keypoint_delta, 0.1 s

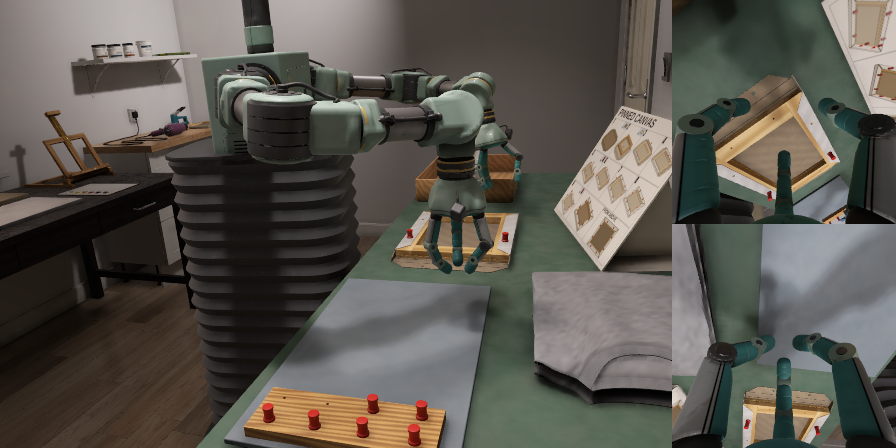R 177 349 861, 0 100 0, -76 0 65, 24, tips 0 -20 146, 17 10 146, -18 10 146. L 385 343 1377, 15 96 -24, 91 -23 -35, 86, tips 0 52 147, 44 -25 147, -44 -25 147. Base. Camera 441, -2 29 96, 100 8 0

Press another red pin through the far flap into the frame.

R460498432504500496497500502t500500500i500500500m500500500 L500500500504499498496502502t500500500i500500500m500500500 B500500500
